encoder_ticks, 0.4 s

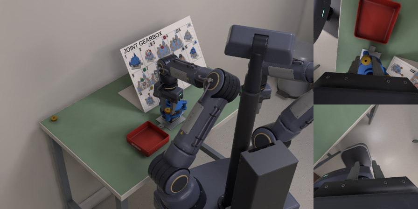R joints -17 -15 -9 131 -24 69 32, 254 -249 132, 0 0 -100, -24 -97 0, 35. L joints -78 59 -80 100 40 72 111, 413 46 111, 0 0 -100, 86 51 0, 33. Torso joints 460. Base. Camera -775 595 1282, 69 -29 -66, -39 -92 0
1859,1879,1949,3537,1777,2830,2411,35,1162,2714,1142,3187,2498,2863,3314,33,460,0,0,2048

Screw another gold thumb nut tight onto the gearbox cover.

1859,1879,1949,3538,1778,2830,2411,35,1159,2736,1121,3186,2522,2878,3420,0,460,0,0,2048
